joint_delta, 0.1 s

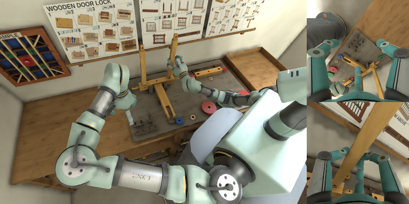R joints 24 23 -33 109 113 80 -49, 633 -276 1092, 92 -40 0, -40 -92 -1, 21, tips 0 -30 147, 7 11 141, -4 11 141. L joints 104 45 -90 106 -119 119 66, 473 228 1168, 0 0 -100, 71 70 0, 100, tips 0 58 147, 50 -29 147, -50 -29 147. Torso joints 476. Base. Camera 133 383 1780, 40 -39 -83, -68 -73 2

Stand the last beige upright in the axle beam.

R495499498490494490516485t500532485i485483487m512475484 L500500500500500500500501t500501500i500500500m500500500 B500500500
